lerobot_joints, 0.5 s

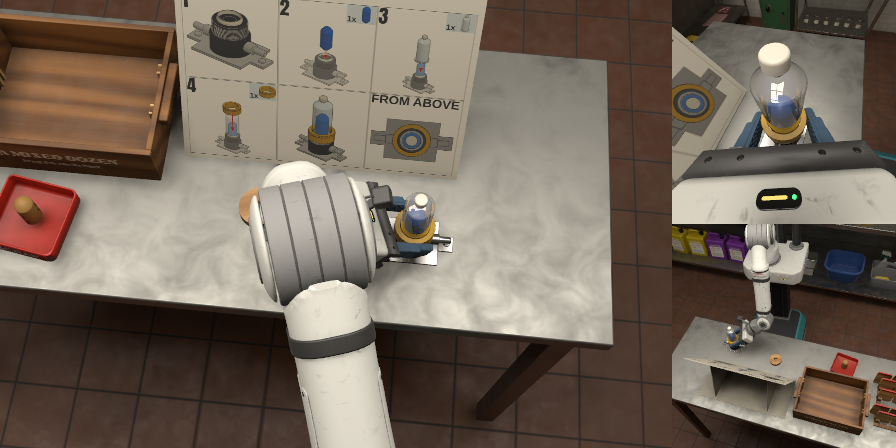R joints -14 52 108 103 -54 -25, 592 -52 55, 21 -76 -62, -96 -28 2, 58. Torso joints 606. Camera 139 58 1192, 37 0 -93, 2 -100 0
{"j1.pos": -13.5, "j2.pos": 52.4, "j3.pos": 108.2, "j4.pos": 102.8, "j5.pos": -53.7, "j6.pos": -25.4, "grip.pos": 53, "t1.pos": 606.0}

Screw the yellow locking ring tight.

{"j1.pos": -13.3, "j2.pos": 54.1, "j3.pos": 102.9, "j4.pos": 112.6, "j5.pos": -57.7, "j6.pos": -28.4, "grip.pos": 67, "t1.pos": 606.0}
